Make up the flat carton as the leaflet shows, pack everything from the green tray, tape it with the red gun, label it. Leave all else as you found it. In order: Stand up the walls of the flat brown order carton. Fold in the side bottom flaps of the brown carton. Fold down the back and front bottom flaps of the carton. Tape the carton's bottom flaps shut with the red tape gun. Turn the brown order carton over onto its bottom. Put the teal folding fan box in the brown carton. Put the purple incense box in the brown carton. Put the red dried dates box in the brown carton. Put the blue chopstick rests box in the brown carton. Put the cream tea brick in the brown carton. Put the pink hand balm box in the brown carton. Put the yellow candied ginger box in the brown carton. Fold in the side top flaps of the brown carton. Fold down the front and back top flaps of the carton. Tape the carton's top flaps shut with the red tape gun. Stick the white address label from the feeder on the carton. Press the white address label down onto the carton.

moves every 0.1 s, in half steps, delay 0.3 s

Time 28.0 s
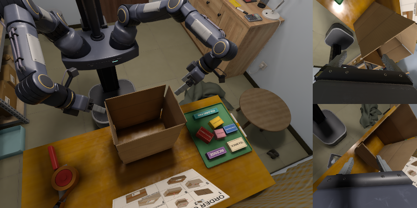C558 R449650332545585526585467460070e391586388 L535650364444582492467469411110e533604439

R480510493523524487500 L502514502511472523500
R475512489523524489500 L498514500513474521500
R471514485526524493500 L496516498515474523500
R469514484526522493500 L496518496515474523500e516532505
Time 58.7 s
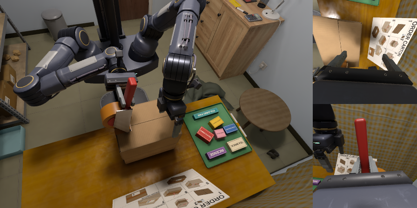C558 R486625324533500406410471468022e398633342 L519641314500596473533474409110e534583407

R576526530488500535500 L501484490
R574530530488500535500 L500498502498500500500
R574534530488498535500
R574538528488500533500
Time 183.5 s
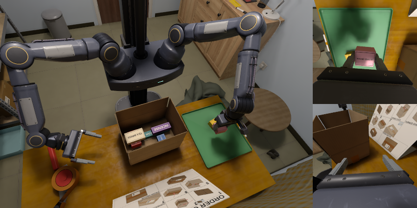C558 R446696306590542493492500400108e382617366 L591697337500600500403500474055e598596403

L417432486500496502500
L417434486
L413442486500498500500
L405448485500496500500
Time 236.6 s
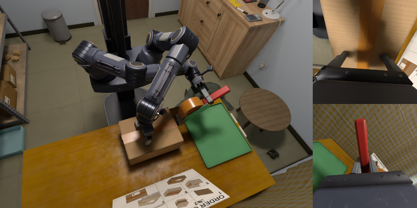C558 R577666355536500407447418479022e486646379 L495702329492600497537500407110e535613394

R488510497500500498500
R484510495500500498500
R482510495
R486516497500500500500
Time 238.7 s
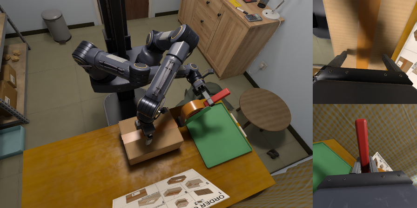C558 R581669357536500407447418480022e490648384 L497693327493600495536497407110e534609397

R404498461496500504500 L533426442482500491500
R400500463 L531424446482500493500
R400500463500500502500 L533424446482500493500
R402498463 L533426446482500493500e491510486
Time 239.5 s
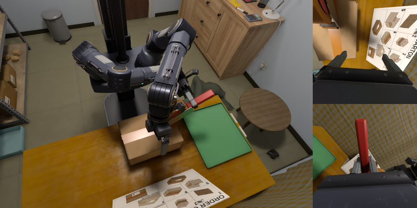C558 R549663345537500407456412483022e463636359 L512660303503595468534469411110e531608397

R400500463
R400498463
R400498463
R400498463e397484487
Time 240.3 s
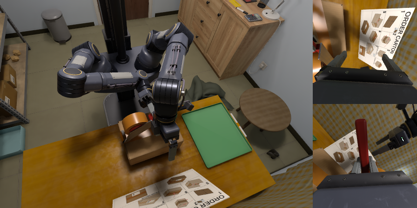C558 R509663329537500407456412482022e427628348 L516652297506592462533463413110e529609395

hold
hold
R505486480491492515500 L500498504498500500500
R510478455485486527500
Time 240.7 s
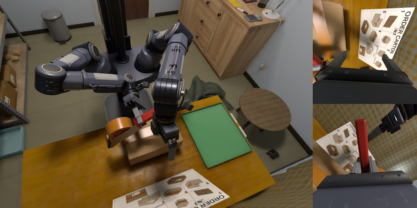C558 R496664324536500407456412483022e413625349 L516652297506593462533463413110e529610395

R507476450484484533500
R505478452484484533500
R502482454482484533500 L500500502
R498486458484486533500
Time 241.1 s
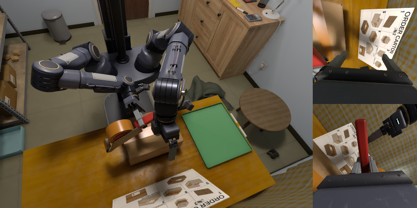C558 R497662319541499409465408485022e409622351 L516652297506592462533462414110e530609396

R492488460484486535500
R488490463484486535500
R484496463486488535500
R482500465486488535500 L500502508502500500500
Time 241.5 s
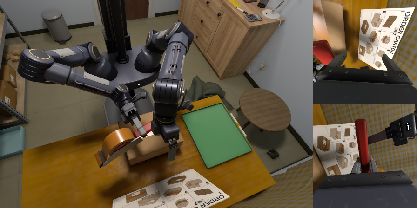C558 R498658307554500416492400495022e401613358 L516652297505592462533462414110e529609396

R478504467488488537500 L510526534506500506500
R476508469488490537500 L519554563511500511500
R470510466488492535500 L526566579515502513500
R470516471492490534500 L524566579515502513500
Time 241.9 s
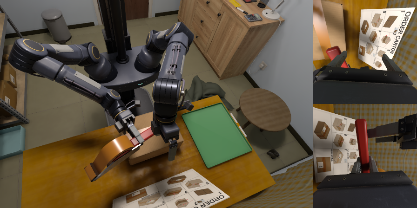C558 R495659299562507422518402505022e396609364 L516653298505593463534463413109e532608397

R463520474492490534500 L522564577515502513500
R459524476492488536500 L524566579515502511500
R457526476494488536500 L524566577515502511500
R455528476496490536500 L524566577515500513500
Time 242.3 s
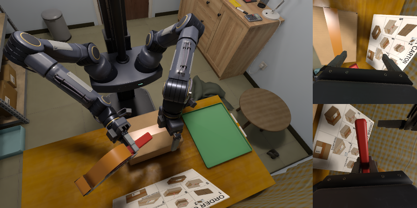C558 R488662292565520426542410514022e393606367 L521668314496596472536476410110e544604408

R449532479498490534500 L524564577515500513500e543510526
R445536481500490536500 L522564575515502513500
R439540481500488536500 L519560563513502511500
R439538485500488534500 L514552547510502507500
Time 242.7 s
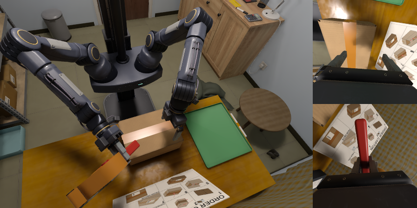C558 R479669286564535432563426521022e389606369 L526683330487598483537489408110e553604415

R433542487504490532500 L507546528506500504500
R429542492506490532500 L503540510
R426544494506488534500 L500536502
R426542496506488532500 L500532502
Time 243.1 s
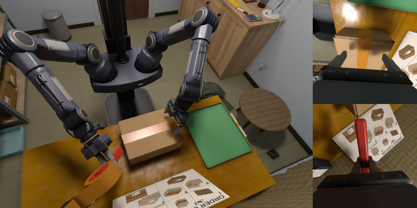C558 R465679282558553439579445527022e385609369 L530695342479597491536499407110e558606417

R422544500510488532500 L500518502
R418544504512488531500
R414544508514488531500
R412542511514488531500
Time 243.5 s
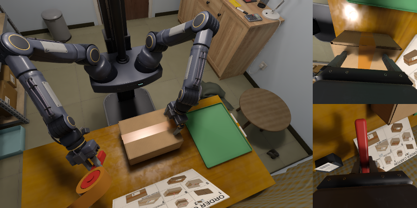C558 R451688281549569446587462531022e381611369 L530702343479597492536500407110e559608415

R413540515516488529500
R411536521517490527500
R409534525519490527500
R409532527519488525500
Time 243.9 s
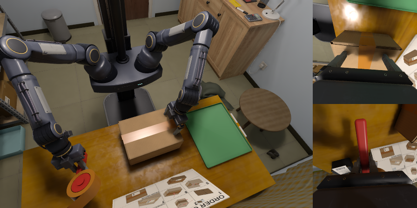C558 R430700283533586462591482538022e378615367 L530702343479597492536500407110e559608415

R409526531521488525500e488518493
R408522535523490523500
R408526537525492523500
R418536534523492521500
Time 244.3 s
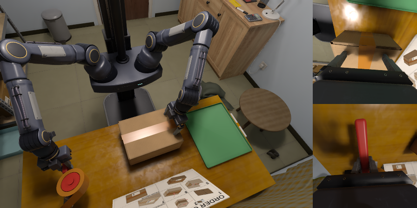C558 R412708287519595477590493543022e377616367 L530702343479597492536500407110e559608415

R447564525515494513500
R481584511504498504500
R498570502
R502540500
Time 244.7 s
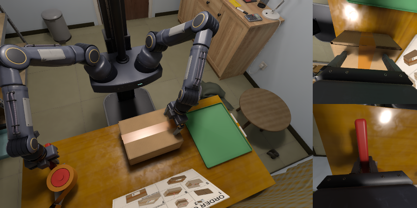C558 R390717295500600499587500549022e375623363 L530702343479598492536500407110e559608415

R502516500
hold
hold
hold
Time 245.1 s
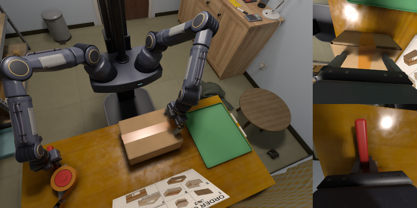C558 R389731296499600500587500550022e375629360 L530702343479598492536500407110e559608415

R502498502500500500514
hold
hold
hold
hold
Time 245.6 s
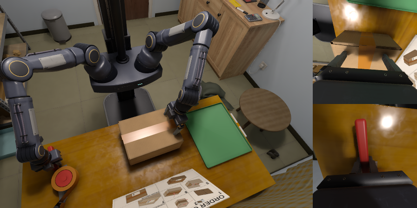C558 R389731296499600500587501550023e375629360 L530702343479598492536500407110e559608415

hold
R500472502
R500428502
R516408495496500496500e499458526
R541416482489502489500
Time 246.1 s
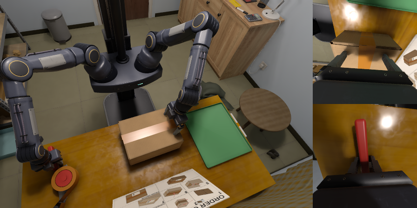C558 R389730296500600500587500550036e375627360 L530702343479598492536500407110e559608415

R563442471481504481500
R578470462477506477500
R586482457475508475500
R586484457475508473500
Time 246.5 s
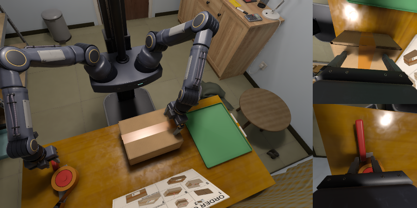C558 R395713293505600494587498549036e375620366 L530702343479598492536500407110e559608415

R582482462475508473500
R580476464474512471500
R578470466476512471500
R572468466479512473500
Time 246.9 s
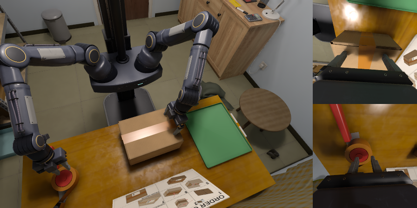C558 R413709284523594475589490545036e376620365 L530702343479598492536500407110e559608415

R572466466478514471500
R568464466478516471500
R560464469478516471500
R556462469480516471500
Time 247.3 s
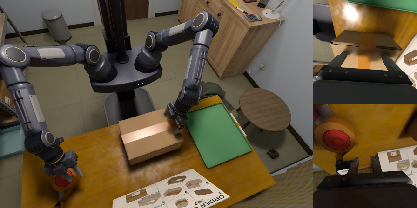C558 R430703276538581456590479539036e376620364 L530702343479598492536500407110e559608415

R551462471482516471500
R547460472482518471500
R541462472482520471500
R535466472484520471500
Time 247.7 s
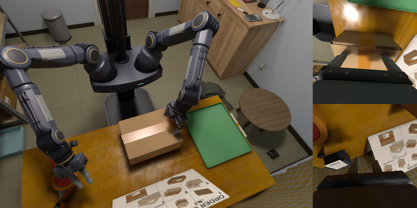C558 R443695268548564440588464532036e378621362 L530702343479597492536500407110e559608415

R527468473487520473500
R523468473487520473500
R519470473487522473500
R513474475489522473500e525506485
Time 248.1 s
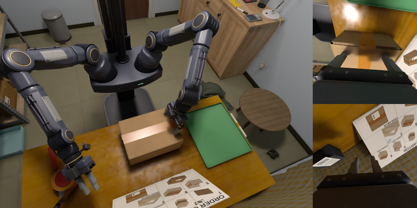C558 R451687262550545426582448524036e382622360 L530702343479597492536500407110e559608415

R509478476489522473500
R501482476489524473500
R495486476491524472500
R493490476491524472500
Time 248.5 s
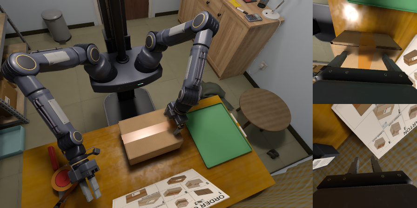C558 R455681255545527415573434517036e387623356 L530702343479597492536500407110e559608415

R491492478491526472500
R485498481493526474500
R479506481493526474500
R475512481493528474500
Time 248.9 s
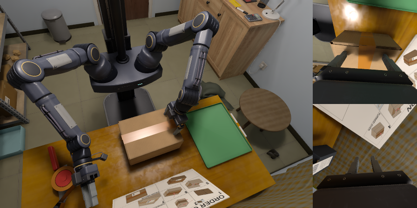C558 R453679250532513406560421510036e391629352 L530702343479597492536500407110e559608415

R473516485495528474500
R471518487495528476500
R467524490495530476500
R466532492497530476500
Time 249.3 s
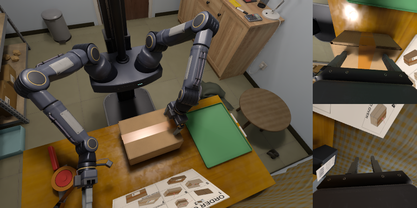C558 R449681245514503401544410503036e393636348 L530702343479597492536500407110e559608415

R462538494499530478500
R462542496499532478500
R462546500499532478500
R462548504499532480500
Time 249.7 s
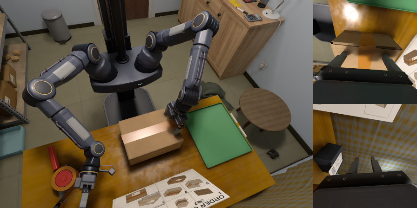C558 R442686243495500400530404498036e396643345 L530702343479597492536500407110e559608415

R460554508499532482500
R463558512501534484500
R463560516501532484500
R467558516501530484500
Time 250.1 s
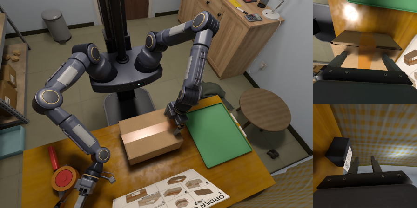C558 R433698243468503405511401493036e401657341 L530702343479597492536500407110e559608415

R473544513501524488500
R484524509502514492500
R492508504
R498502502500502500500
